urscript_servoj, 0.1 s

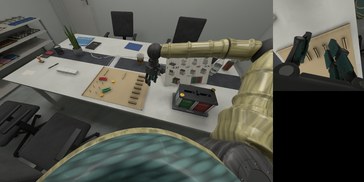R joints 109 60 69 125 -85 -82 41, 597 -255 196, -1 -1 -100, -36 93 0, 44. Torso joints 624. Base. Head -15 51. Camera 124 -20 717, 61 -16 -78, -26 -97 0
servoj([1.8950, 1.0517, 1.2018, 2.1750, -1.4801, -1.4237, 0.7137])
rq_move(155)
set_torso([0.624])
set_base([0.000, 0.000, 0.0000])
set_head([-0.2603, 0.8902])

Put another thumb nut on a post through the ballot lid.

servoj([1.8605, 0.9393, 1.2251, 2.0892, -1.4674, -1.3974, 0.6246])
set_base([0.000, 0.000, 0.0003])
set_head([-0.2586, 0.8895])
